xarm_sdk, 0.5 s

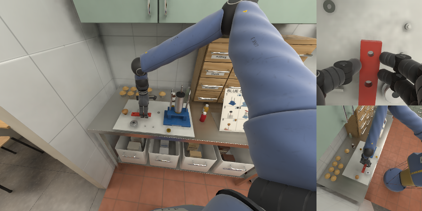R 711 -69 79, 0 -1 -100, -95 33 0, 26, tips 0 -24 176, 15 25 177, -15 25 178. Base. Head -14 40. Camera 141 -24 632, 74 -18 -65, -24 -97 0
arm.set_servo_cartesian([711.1, -68.9, 78.8, -179.9, -0.4, -109.1])
arm.set_gripper_position(145)
arm.move_thumb(0.0, -23.9, 176.1)
arm.move_index(15.2, 24.7, 177.2)
arm.move_middle(-15.2, 24.6, 178.1)
base.move(0.0, 0.0, 0.0)
head.move(-14.0, 40.0)

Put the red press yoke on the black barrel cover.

arm.set_servo_cartesian([680.9, -120.9, 182.0, -180.2, -0.3, -109.6])
arm.set_gripper_position(63)
arm.move_thumb(0.0, -5.7, 168.9)
arm.move_index(15.2, 11.3, 173.4)
arm.move_middle(-15.2, 8.8, 173.0)
